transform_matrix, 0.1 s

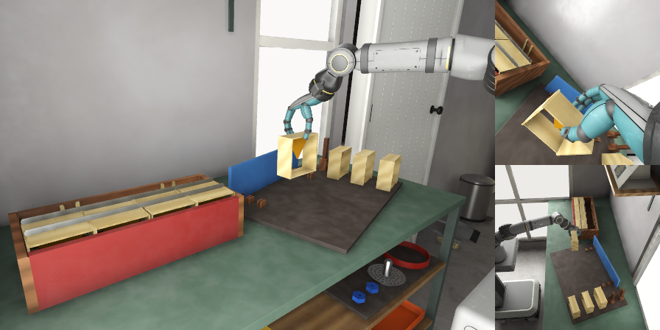R 643 37 251, 0 1 -100, 100 5 0, 38, tips 13 13 104, 20 64 106, 6 64 105. Base. Camera 60 675 428, 74 -60 -30, -62 -78 2
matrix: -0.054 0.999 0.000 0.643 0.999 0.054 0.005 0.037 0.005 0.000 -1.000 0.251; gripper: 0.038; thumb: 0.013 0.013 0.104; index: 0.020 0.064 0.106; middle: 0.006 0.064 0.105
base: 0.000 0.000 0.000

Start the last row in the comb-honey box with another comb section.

matrix: -0.002 1.000 0.000 0.658 1.000 0.002 0.005 0.101 0.005 0.000 -1.000 0.252; gripper: 0.023; thumb: 0.013 0.020 0.104; index: 0.020 0.061 0.105; middle: 0.006 0.061 0.104
